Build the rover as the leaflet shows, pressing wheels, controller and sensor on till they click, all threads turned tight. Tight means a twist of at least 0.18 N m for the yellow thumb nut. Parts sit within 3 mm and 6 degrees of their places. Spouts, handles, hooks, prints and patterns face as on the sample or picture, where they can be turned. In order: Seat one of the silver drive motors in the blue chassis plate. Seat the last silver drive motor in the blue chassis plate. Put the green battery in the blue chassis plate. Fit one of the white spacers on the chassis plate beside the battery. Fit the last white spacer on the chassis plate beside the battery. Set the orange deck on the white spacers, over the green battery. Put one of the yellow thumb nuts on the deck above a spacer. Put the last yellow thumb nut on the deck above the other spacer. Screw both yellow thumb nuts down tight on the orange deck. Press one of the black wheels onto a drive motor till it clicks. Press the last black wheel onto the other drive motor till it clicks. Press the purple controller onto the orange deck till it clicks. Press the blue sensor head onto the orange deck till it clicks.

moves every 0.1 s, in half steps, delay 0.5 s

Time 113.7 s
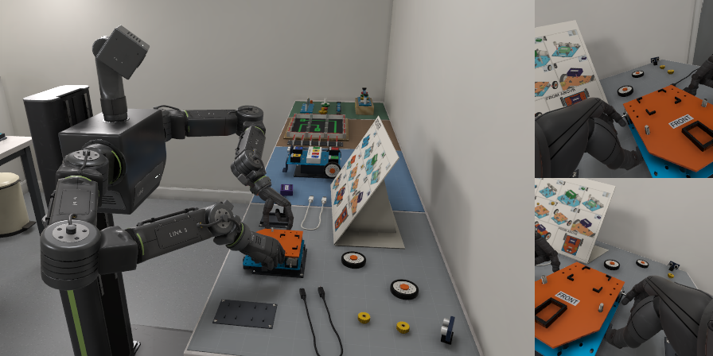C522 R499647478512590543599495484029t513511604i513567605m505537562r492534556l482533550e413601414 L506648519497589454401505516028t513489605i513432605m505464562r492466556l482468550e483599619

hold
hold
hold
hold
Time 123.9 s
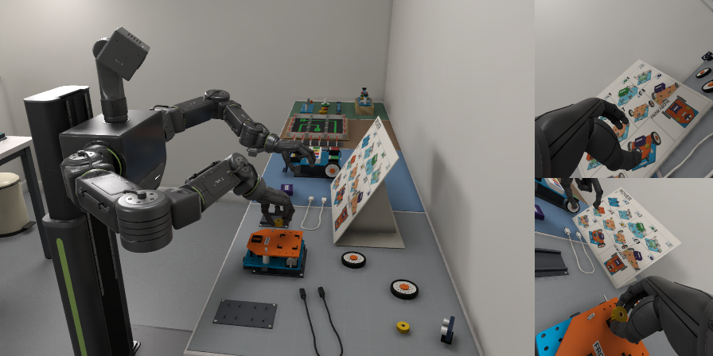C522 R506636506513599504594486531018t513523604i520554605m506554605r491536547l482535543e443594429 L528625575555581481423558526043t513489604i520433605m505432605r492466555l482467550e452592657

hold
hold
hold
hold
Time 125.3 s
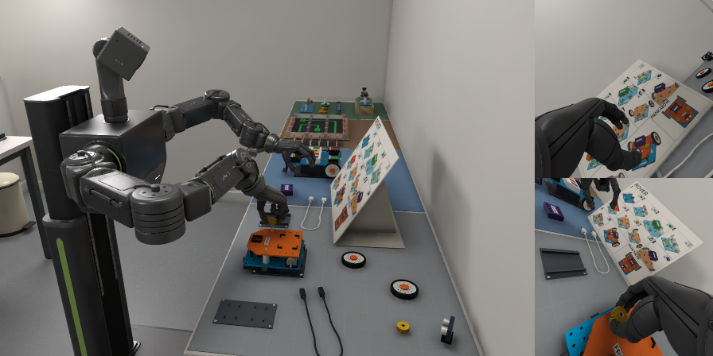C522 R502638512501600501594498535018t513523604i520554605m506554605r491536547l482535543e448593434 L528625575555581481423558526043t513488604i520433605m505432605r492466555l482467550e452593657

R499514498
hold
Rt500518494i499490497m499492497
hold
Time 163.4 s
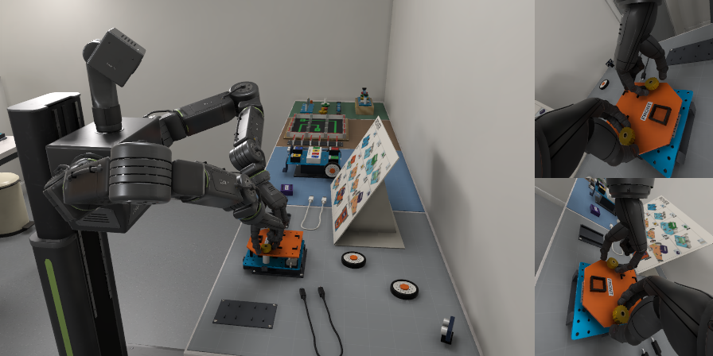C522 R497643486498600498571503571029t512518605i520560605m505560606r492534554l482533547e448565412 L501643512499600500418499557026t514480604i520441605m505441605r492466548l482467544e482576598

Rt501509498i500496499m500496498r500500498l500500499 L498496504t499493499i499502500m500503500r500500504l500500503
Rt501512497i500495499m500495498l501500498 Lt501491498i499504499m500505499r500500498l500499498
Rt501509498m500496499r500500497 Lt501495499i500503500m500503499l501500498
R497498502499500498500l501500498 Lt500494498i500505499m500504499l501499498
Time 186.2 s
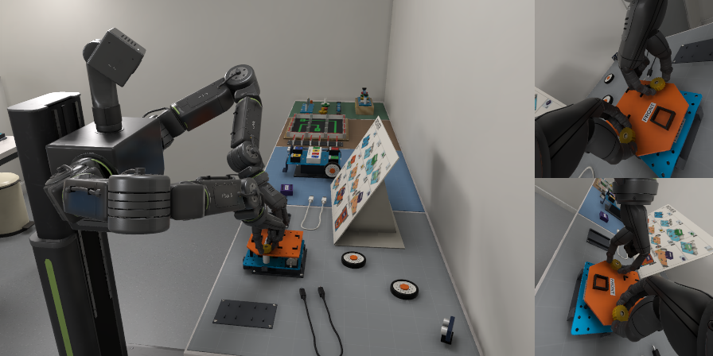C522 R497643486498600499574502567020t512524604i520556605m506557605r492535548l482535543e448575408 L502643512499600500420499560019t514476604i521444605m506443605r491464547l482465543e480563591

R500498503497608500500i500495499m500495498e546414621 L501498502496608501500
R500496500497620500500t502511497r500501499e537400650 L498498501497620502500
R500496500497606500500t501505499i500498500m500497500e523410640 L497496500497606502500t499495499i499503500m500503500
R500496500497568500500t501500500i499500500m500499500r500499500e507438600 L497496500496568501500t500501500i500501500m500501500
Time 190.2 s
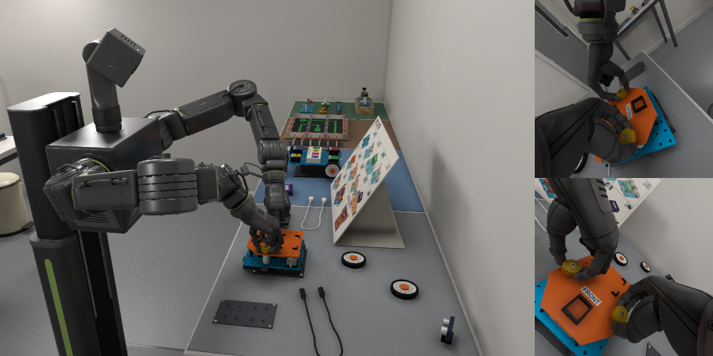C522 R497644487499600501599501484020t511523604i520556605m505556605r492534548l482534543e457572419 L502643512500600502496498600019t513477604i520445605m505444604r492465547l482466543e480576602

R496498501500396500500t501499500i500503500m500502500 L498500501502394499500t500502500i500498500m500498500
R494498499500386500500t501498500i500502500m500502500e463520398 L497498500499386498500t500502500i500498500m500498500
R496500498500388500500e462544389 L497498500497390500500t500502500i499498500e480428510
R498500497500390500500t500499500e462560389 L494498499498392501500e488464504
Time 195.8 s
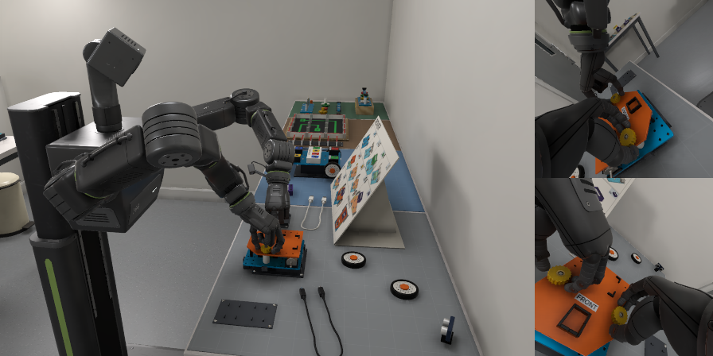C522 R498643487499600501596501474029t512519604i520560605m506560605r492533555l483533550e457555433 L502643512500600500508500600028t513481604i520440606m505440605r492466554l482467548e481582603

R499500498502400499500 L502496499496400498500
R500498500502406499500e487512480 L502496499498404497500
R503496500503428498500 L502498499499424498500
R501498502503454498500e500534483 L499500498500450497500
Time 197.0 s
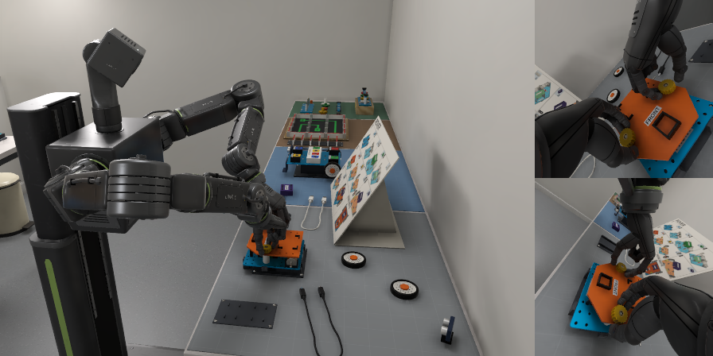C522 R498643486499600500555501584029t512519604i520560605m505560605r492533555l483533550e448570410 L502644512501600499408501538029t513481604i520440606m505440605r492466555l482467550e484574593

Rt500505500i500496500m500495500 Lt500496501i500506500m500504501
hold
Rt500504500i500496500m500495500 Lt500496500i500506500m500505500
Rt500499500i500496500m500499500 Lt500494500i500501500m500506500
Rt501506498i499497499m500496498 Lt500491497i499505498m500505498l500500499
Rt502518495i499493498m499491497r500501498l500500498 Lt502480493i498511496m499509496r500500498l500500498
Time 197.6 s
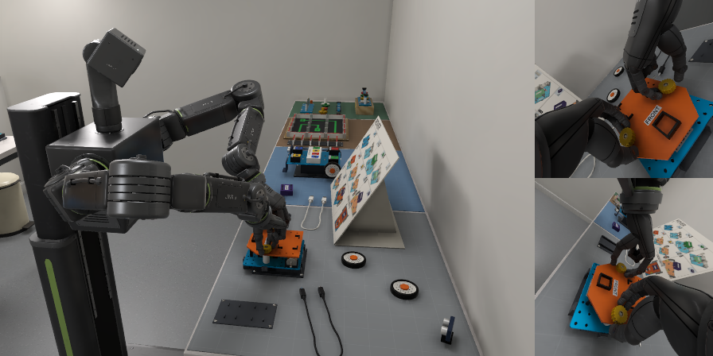C522 R498643486499600500555501584029t512519604i520560605m505560605r492533555l483533550e448570410 L502644512500600499408501538029t513481604i520440606m505440605r492466555l482467550e484574593

Rt503526491i498489497m499488495r500500497 Lt503475490i498514495m499512494
Ri498489497 Lt502480493i499511497m500510496r500500497l501500498
R497500500500510500500t503525490i498487496m500487494r500500498l501500498e501500502 L498498501500510500500t503478492i498512496m500511495l501499498
R498500501500526500500t503527489i498486495m500486494r500500498e501500502 L498498501500526500500r500500498
R498500501500538500500t504528488r500500498l501500498 L498498501500538500500t503481493i498511497m500509496r500500498l500500498
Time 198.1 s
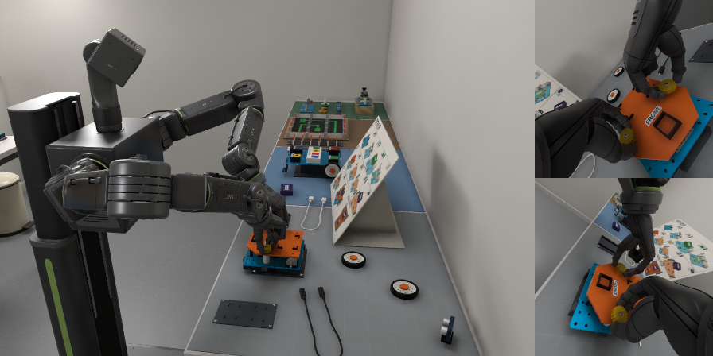C522 R498643486499600500555501584021t513522604i520556605m506555605r492533555l483533550e448570410 L502644512500600499408501538020t513477605i520445605m505444606r492466555l482467550e484574593

R497500502500546500500r500500498l500500498 L498498501500544500500r500500498l500500498
R497500500499546498500r500500498l500500498 L497498500500546500500t501481493r500500498
R498498501500548500500t507528488m499485493r500500498l500500498 L497498500500548500500t499480493i499512496r500500498l500500498e488496524
R498498501500548500500 L497498500500548500500t498478492i498514496m500510496r500499498
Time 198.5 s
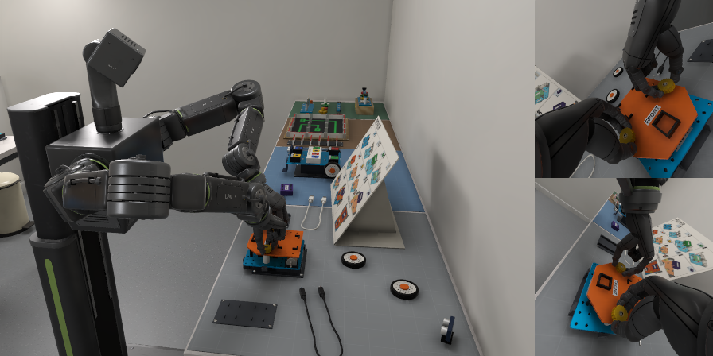C522 R498643486499600500557501582018t512524604i520556605m505554605r492534552l483533547e448570410 L502644512500600500409500541018t512476604i520445605m505445605r492466552l483466547e484574593

R498498501502548499500 L497498500500548500500t497475490i498515495m499511495l500499499
R498498501500548497500t511528488r499501499l500501499 L496500498498548501500t496473489i498516494m500511495l500499499
R498498501500548497500 L494500499498546501500r499499499
R498498501500536500500t513528488 L497498500500536500500t494474489l500499499e496488501
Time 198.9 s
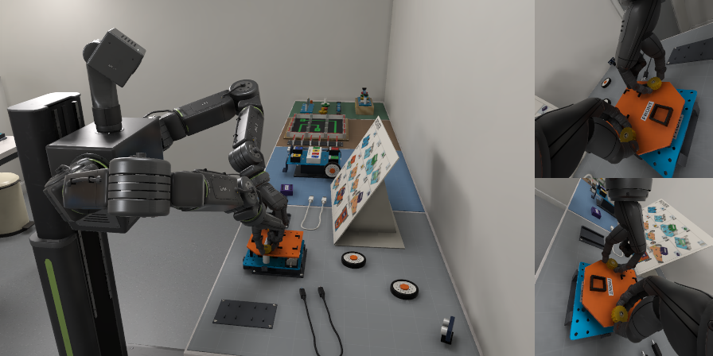C522 R498644486499600500574501567017t509525604i520554605m506555605r492533550l483533545e448569410 L502644512500600500420500560018t516476604i520445606m505445605r492466550l482466545e482575598

hold
R498498501500508500500t515528488m498486494r500501499l500501499
L494498499500504500500
Lt492473488r500499499
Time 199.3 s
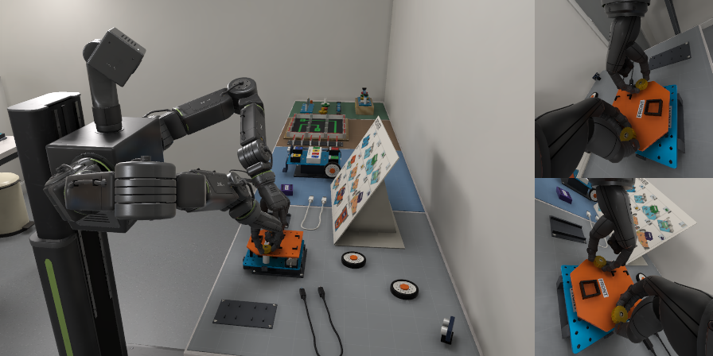C522 R498644486499600500590500544017t506525604i520554605m506554605r492533549l482533544e450571411 L502644512500600500440500580017t518475604i520445606m504447604r492466548l482466544e480574601

Rt515528488m500488495r500501500
Rt510519494i498492498m500493497 Lt495482494i498510497m500507498
R497498502500498500500t502505499i500498499m500498499 L494498499500498500500t499496499i500502499m500502499r500501500
R497500502500486500500t499500500i500501500m500501500r500499500 L494498499500486500500t501501500i500499500m500499500r500501501
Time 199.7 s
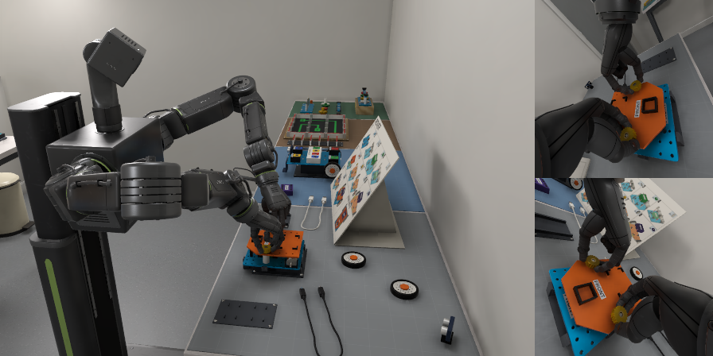C522 R498644486500600500596500529016t507525604i520554604m505553605r491535547l482534543e452572412 L502644512500600500453500588017t518475604i520445605m505447604r491465547l482465543e479572602

R496500501500452503500t499499500i500501500m500501500 L494500499501452502500t500501500i500499500
R496500501500420503500t500499500i500502500m500502500e478486484 L494500499500420500500t500502500i500498500m500498500
R496500498500402503500t500498500i500502500m500502500 L496498498499402498500t500502500i500498500m500498500
R498498501502402499500t501495500i500505500m500504500r500500502l500500501e490498490 L499498498499400498500t499504500i500496500m500496500r500500502l500501501e526506445
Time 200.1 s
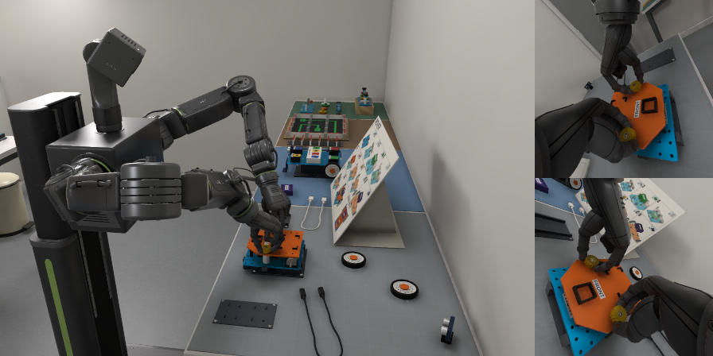C522 R498643486500600500596500529018t509524604i520554605m505553605r492535547l482535543e452572412 L502644512500600500453500588017t517476604i520445605m505446605r491464547l482465543e479572602

R501498502503430498500t503496500i500505500m501505500r500500503l500499502 L500498500499426498500t497503500i499496500m501496500r500502503l501503503
R501498502t504498500i500506500l500498505 Lt496502500m501497500r500501505l500501503
Ri500502500r500499505l500499503 Lm501499500r500500503l500501503
Rt502504500i500498500m500498500r500499506l501499505 Lt497497500i500502500m500502500r500500505l500500505
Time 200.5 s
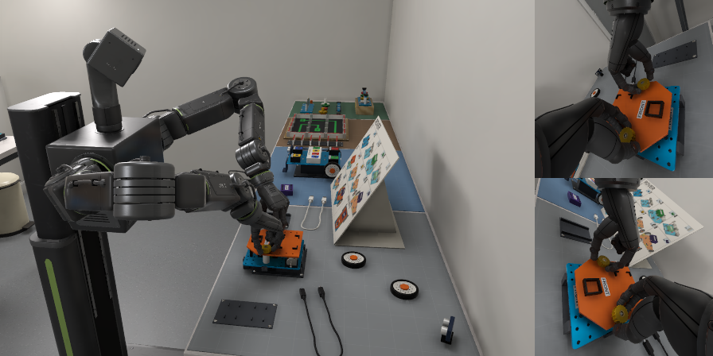C522 R497644486498600499582502557022t508522604i520557605m504556605r492534547l482535543e450571411 L501644512499600500429499571022t518478605i521443605m504443605r492465547l482465543e480573600

Rt501506500i500492500m500496500 Lt498495500i500505500m500505500
Rt501505500i500489500m500496500 Lt499495500
Rt501504500i500496500m500496500 Lt500495500i500505500m500505500
Rt501499500i500498500m500495500 Lt500501500i500505500m499500500
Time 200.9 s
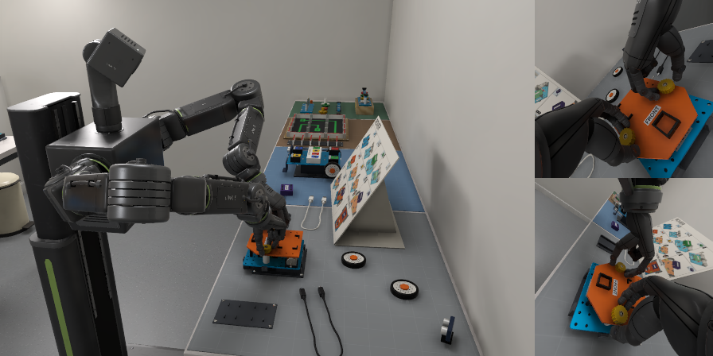C522 R498644486499600500555501583032t511518604i520563605m505561605r492534550l482533546e448571409 L502644512500600499408500539029t515481605i520439605m505439605r492466551l482467546e484574593

Ri499501500 Lt501495498i500502499m500502499
Rt501510498i499495499m500497499r500500499 Lt502483495i499506498m500508497r500500498l500500498
Rt502520494i498490498m500494497r500500497l500500498 Lt503473490i498511496m500512495
Rm500494497 Lt502479493i499509497m500509496r500500497l501500498
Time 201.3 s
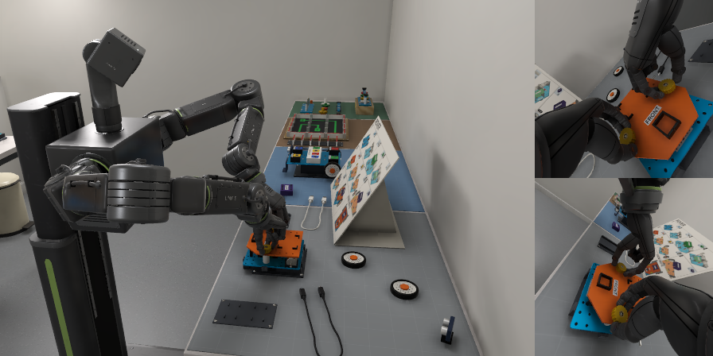C522 R498644486499600500555501583022t512522605i521556605m505557605r492533556l482532550e448571409 L502644512500600499408500538022t512478605i520443605m505443605r492467556l482467550e484574593

R497498500500512500500t501520493i499490497m500492496l501500498e500502500 L500498500500514500500t501479493i499510497m499510497l501499498
R498498501500528500500r500500498l501500498e499506496 L500498500500530500500m499510496r500500498
R498498501500540500500t501520493i498489496r500500498 L498498501499542498500t502478492i498510497r500500498l500500498
R498498501500546500500t502522492i498488496m499490496r500500498l500500498 L498498501499544498500t501477491r500500498l500500498
R498498501499546498500t504524491i498488496m499489496r500500498l500500498 L497498500499546498500t500475490i498513496m501511496r500500498
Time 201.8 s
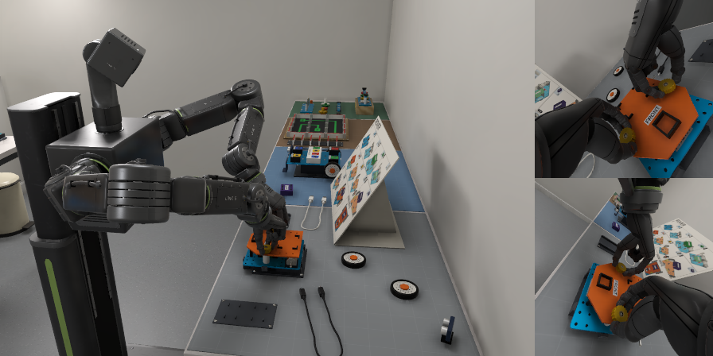C522 R498644486499600500555501583020t513523604i520555605m505555605r492533555l482532549e448571409 L501644512500600499408500538019t513476604i520445605m505444605r492467554l482467549e484574593

R498498501499548498500t506525490r500500498 L497498500500546500500t499473488i498515495m501512495r500500498l500500498e487492520
R498498501499548498500m500488495r500500498l500501498 L497500500500548500500r500499498
R498498501502548499500t508526489i497488496r500501498 L498500501500548500500t497474489l500499498
R500498500502548499500t510526489i497487495m499487494 L498498501500548500500t495474489m500513494r500499499
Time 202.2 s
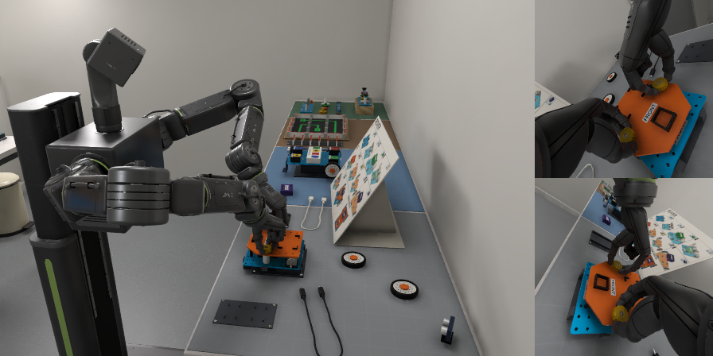C522 R498644486499600500568501573018t511524604i520554605m506555605r492533552l483533547e448572408 L502644512500600499415500553018t515475604i520444605m504445605r492467551l482466546e483574596

R500498500502546499500l500501499e518500517 L498498501500546500500
R500498500500534500500t512527488r499501499 L498498501500532500500
Lt491475489r500499499
Lt489476489
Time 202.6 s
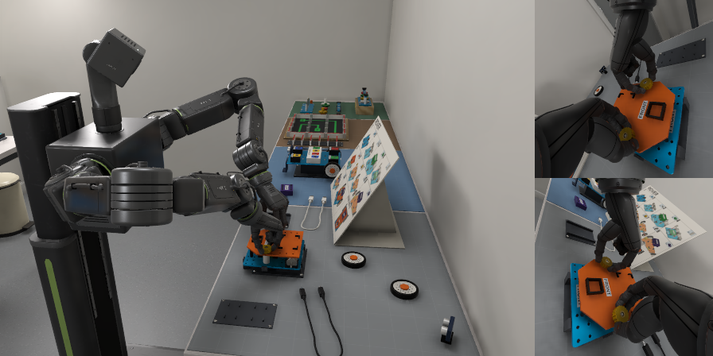C522 R497644486499600500585501552017t508525604i521554605m506556605r492533549l482533544e449573409 L502644512500600500433500574016t518474604i520445605m505445605r492466549l482466544e481573600

L497498500
Rt513527488r500501499l500501500 L497498500500502500500t487476489r499499499
hold
Lt486475488
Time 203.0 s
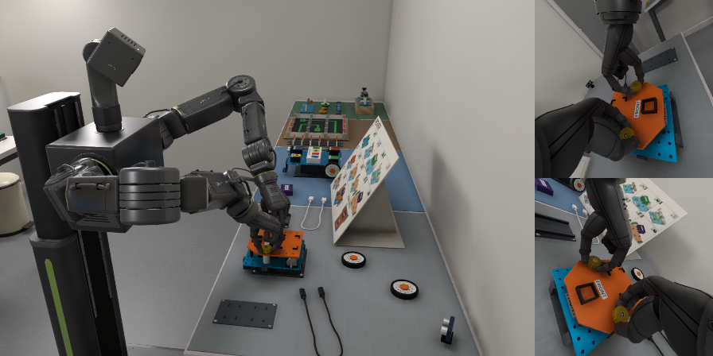C522 R498644486500600501595500532017t507525604i521553605m505555604r492534548l482534543e452573412 L502644512500600500451500587015t521473604i519445605m504445605r492466548l482465543e479572601

Rt508516495i498493497m500493497 Lt494486495i500508497m501507497
R500498500500498500500t500502500i500499500m500499500 L497500500500500500500t500499500i500501500m500501500
R500498500500480500500t499499500i500501500m500501500 L498500501500482500500t501501500i500498500m499500500r501500500
R499500498498444501500t500499500i500501500m500501500r500499500 L498500501501446502500t501501500i499497501m499500500
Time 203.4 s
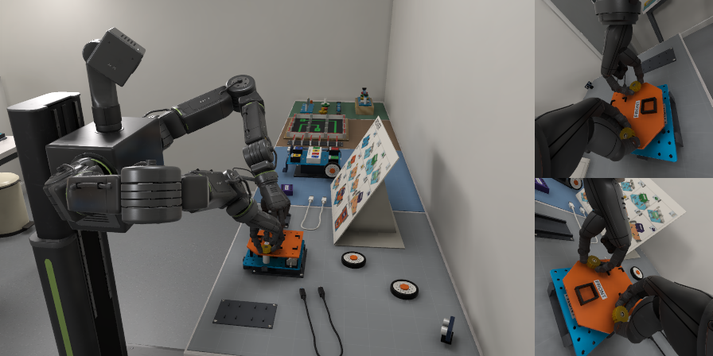C522 R497644487499600500596500529017t508525604i521553605m505555604r491535547l482535543e452573412 L502644512500600500452500588015t520473604i519445605m504445605r491464547l482465543e479572602

R496500498498414501500t501499500i500502500m500502500 L498500501500414500500t500502500i499497500m500499500
R496500498500398500500t500498500i500502500m500503500 L499498498499398498500t500502500i500497500m500498500e524506452
R500498500502406499500t500497500i500504500m500505500 L499498498500404497500t500504500i500496500m500497500
R501498502503438498500 L500498500500436497500t500503500m500497499
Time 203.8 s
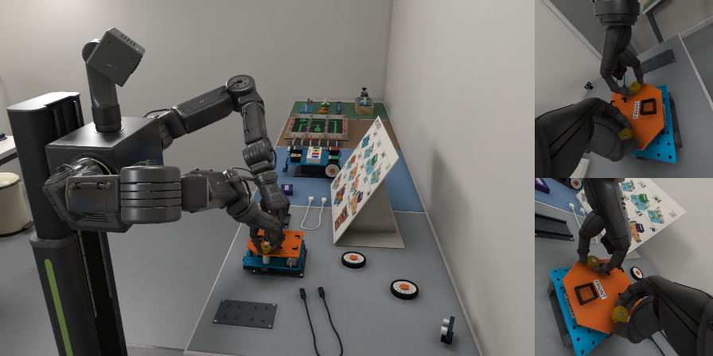C522 R498644487500600500595500530019t508523604i522554605m505556605r491535547l482535543e452573412 L501644512500600500452500588017t521474604i520445605m504444605r491464547l482465543e479572601

R501498502503470498500m500501500 Lt499503500i500499500m500499500r499501501l500500501
Rm500498500 Lt496503500i500501500m501501500
Rt505505500i498497500r500499508l501497507 Lt492497501i500504500m501503501r500502508l501502507
Ri498496500m500496500 L497498500500500500500t493497500i500505500m501504500
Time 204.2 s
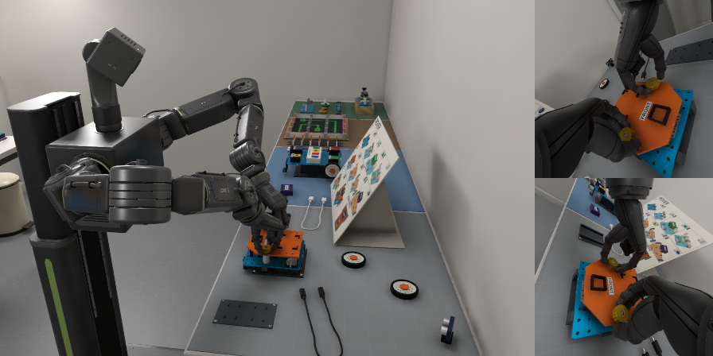C522 R497644486498600498570502571025t508521604i522557605m505559605r491535547l482535543e449572409 L502644512499600500417500556023t521476604i519441605m504442605r492464547l482465543e481573598

Ri499496500m500496500 Lt496496500i500505500m501505500
Rt501499500i500496500m500496500l500500502 Li500505500m501505500l500500502
Ri500501500m500496500 L498500501t500497499i500501499m500501499
Rm500496500 Lt501485496i499506498m500506497r500500499l500500499
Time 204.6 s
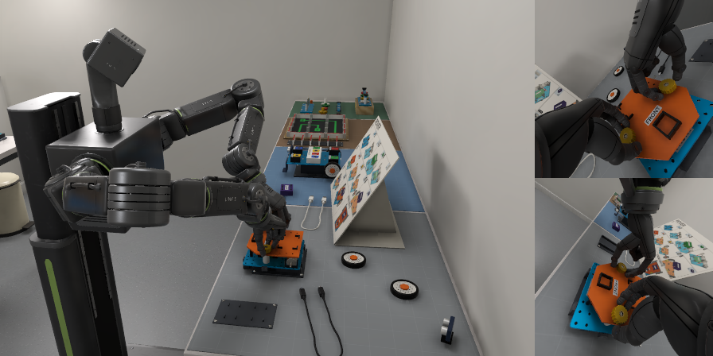C522 R498644486500600500555500584028t508519604i522560605m505561605r491535547l482535543e448572408 L502644512500600500407500538027t519480604i519439605m504440605r492465548l482465543e484573593

R497498500t501507499i499497499m500498499 Lt502475490i499511496m499511495r500500497l500500498
Rt502517495i499491498m500494497r500501498l500500498 Lt503471488i498514496m499513495
R497498500500504500500t502516496r500500497l501500498 L498498501500504500500t502478492i499511497m499511496l501500498
R498498501500518500500t502514496l501500498 L498498501500518500500t501482494i499509498m500509497r500500498l501500498
R498498501500532500500t502516495i498491498m500492497r500500498l501500498 L498498501500532500500i499509497r500500498
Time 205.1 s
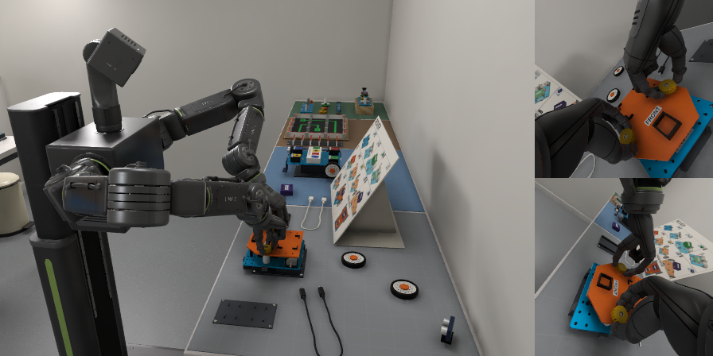C522 R498644486500600500555500584023t512521604i520557605m505555605r492534555l482532550e448572408 L502644512500600500407500538021t513477605i520444605m505444605r492466555l482467550e484573592

R498498501500542500500t502518494i498490497m499491496r500500498 L498498501500542500500t501481493r500500498l500500498
R498498501500546500500r500500498l500500498 L498498501499546498500t500480493i498510497r500500498l500500498
R498498501500548500500t505518494r500500498l500500498 L497498500499548498500t499478491i498512496m500510496r500500498e486496525
R498498501500548500500t506520493r500500498 L497498500500548500500t498475489i498514495m500511495l500500498
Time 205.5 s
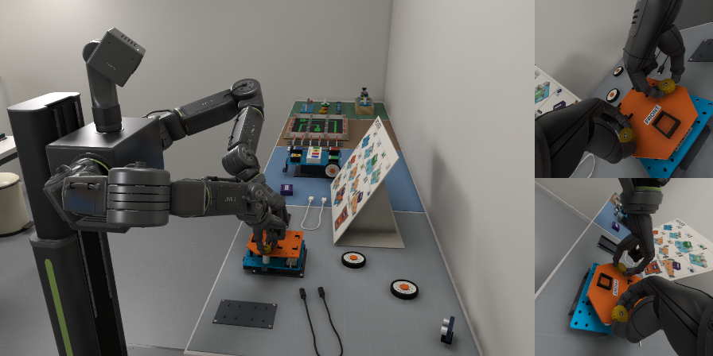C522 R498644486500600500556500583019t512524604i520555605m505555605r492534553l482532548e448572408 L502644512500600500408500539018t514475604i520445605m504445605r492466552l483467548e484573593

R498498501500548500500t507521493i498490497m500491497r500500498l500501498 L497498500500548500500t497474489i499515495m500512495r499499499
R498498501500548500500t508523491i498488496m500490496r500501498 L498498501498546501500l500499499
R498498501500548500500t510526489i498487495m500488495 L498498501498546501500t495475489i498513496r500499499
R498498501500542497500t512526489l500501499 L498498501500542500500r500499499
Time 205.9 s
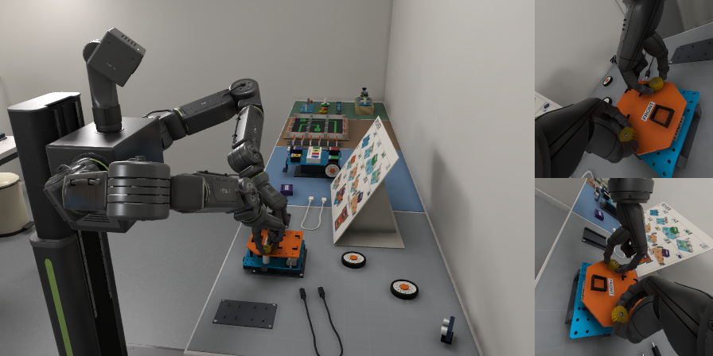C522 R498644486499600500574501567018t509524604i520554605m505555604r492534551l483533546e448570409 L502644512500600500420500560018t517475604i519444605m504445605r492467550l483467545e482574597

R498498501500528497500i497487495r500501499e512498513 L498498501500528500500
Rt514525489 Lt491476489r500499499l500499499
R498498501500506500500 L498498501500506500500
Rt516526489r499501499l500501499 Lt489477489i499514495r500499499
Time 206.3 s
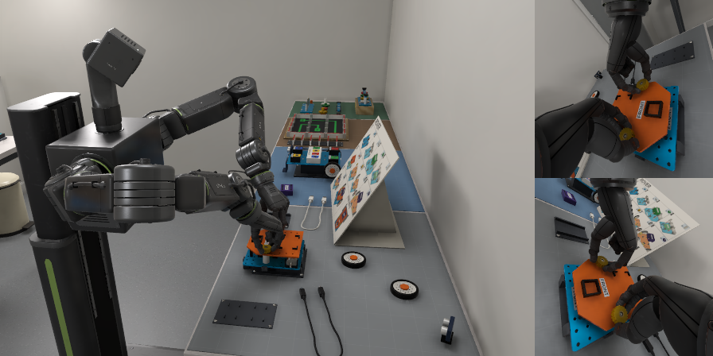C522 R498644486499600500590501544016t506525603i521554605m505554604r492534548l482533544e450572410 L502644512500600500440500580015t519473604i520446605m504446605r491466548l482466544e480573601

hold
Rt515524491i497488496m500490496 Lt492478491i499512496m501511495
Rt507511497i498494498m500495498 Lt494490497i499506498m501505498
Rt499500500i500501500m499500500r501499501l500499501 Lt500501500i499500500m500499500
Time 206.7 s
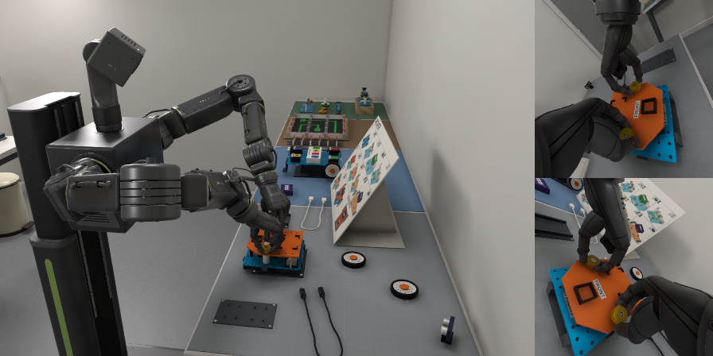C522 R498644486500600501595500530015t505526603i521553604m505553604r492535547l482534543e452572412 L502644512500600500452500588015t521473603i519445605m503446605r492465547l482465543e479572601

Rt500499500m500501500 L497498500i500499500
Rt501499500i500502500m500502500 Lt499501500i500498500m500498500
Rt501499500i500502500m500502500 Lt498502500i500498500m500498500
Rt501497500i500504500m500504500 Lt498503500i500496500m500496500
Rt505494500i500506500m500505500r500500502l501499503 Lt494507500m501495500r500500503l500501503
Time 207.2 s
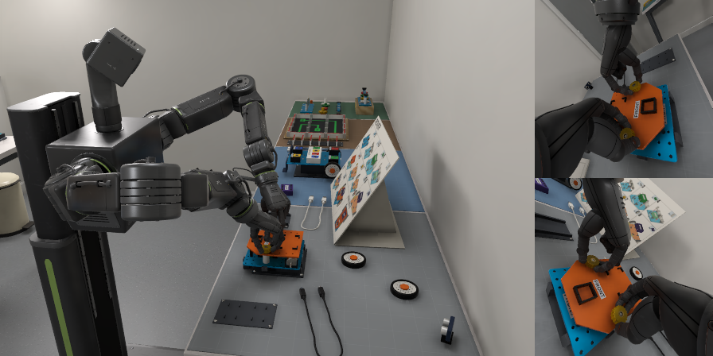C522 R498644486500600501596500529016t506525603i521554605m506554604r491536547l482535542e452572412 L502644512500600500453500588015t521473604i519445605m503446605r492464547l482465543e479572602

Rt507494501i499504501m500504501r500499505 Lt493507500r500501503
Rt506497501 Lm502498500r500502506l500502505
R497498500l501499502 Lt496502500i501499500r500501503l500501503
R496480498500500497500r499500502l500499502 L502480499500498497500t498500501
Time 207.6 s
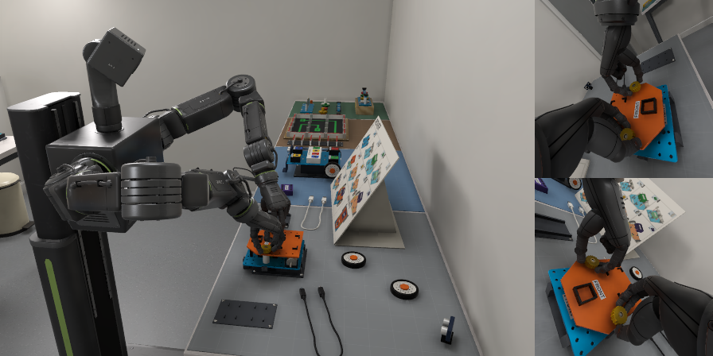C522 R498644486500600501596500529020t504523603i521556605m505556604r492535548l481534543e452572412 L502644512500600500453500588019t522475604i519443605m503444605r492464547l482465543e479571601

R498456497502502493500l500499502 L510452497502494496500r500500502l501500501e491468494
R501444484504504482500t501500500r500500502 L539446488506486491500l501500501e498462477
R506448468507508470500i500501500m500501500r500500502l500500501 L576462478508476484500t499501500i500499500m500498500l500500501e511470452
R508460451510510460500t501494500i500507500m500507500l500500501 L606488471512470479500t499507500i500493500m500493500r500500502l500500502e526486428
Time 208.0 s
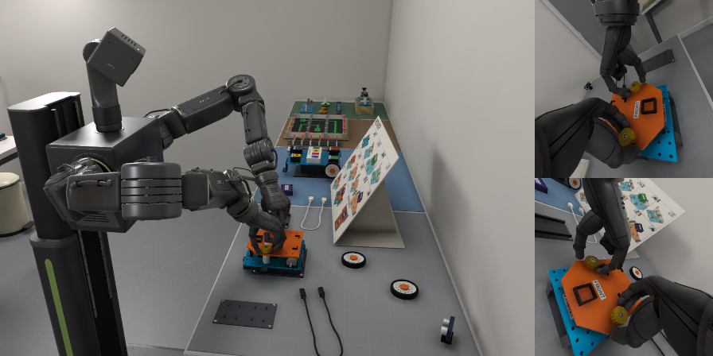C522 R498644486500600501596500529032t511517604i521561605m505561605r492534552l482533546e452572413 L502644512500600500454500589031t515483604i519439605m504439605r492465550l482466546e479571601

R513470440512510456500 L622508466515466476500t499513500i500488500m500488500e535502414
R515476434512512456500t500495500l500501501 L625518466516466478500t500516500i500484500m500484500e536510405
R517480430509512456500 L625522466518466477500t500518500i500483500m500483500e535518396
R523482418508516457500 L623524468519466478500t500513499m500487500e532524389
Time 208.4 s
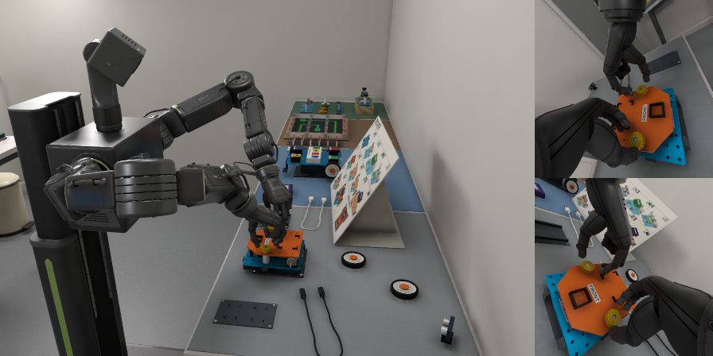C522 R498638486504600502596496528032t512517604i520561606m505561605r492534554l482532548e449570411 L504638512502600501451500587032t513483605i520438605m505439605r492466554l482467548e478568600

R528482404506518458500 L622526466519466478500i500494500m500493500e528536384
R534482392504520465500 L609530468516468481500e525552396
R538480384502522473500 L586536475512474483500e523572420
R537480390501520484500 L555530486509484488500e517564450
